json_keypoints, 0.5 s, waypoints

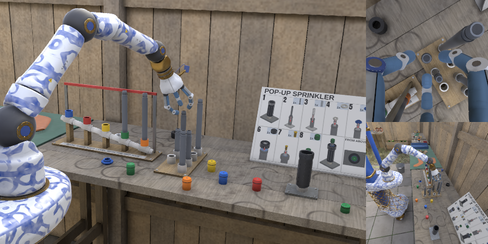R 711 -144 197, 47 -20 -86, -73 -64 -25, 41, tips 0 -29 147, 25 14 146, -25 14 146. Base. Camera -616 -843 581, 85 44 -28, 47 -88 3
{"arm": {"points": [655.3, -120.0, 300.5, 733.6, -124.5, 204.7, 689.0, -163.4, 189.5], "thumb": [0.0, -28.5, 146.5], "index": [24.5, 14.4, 146.4], "middle": [-24.9, 14.2, 146.2]}, "base": [0.0, 0.0, 0.000]}

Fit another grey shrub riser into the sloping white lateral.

{"arm": {"points": [662.3, -123.2, 261.5, 734.5, -133.0, 163.6, 702.1, -161.3, 152.6], "thumb": [0.0, -18.5, 146.5], "index": [17.9, 10.5, 146.4], "middle": [-18.3, 10.8, 146.2]}, "base": [0.0, 0.1, 0.000]}
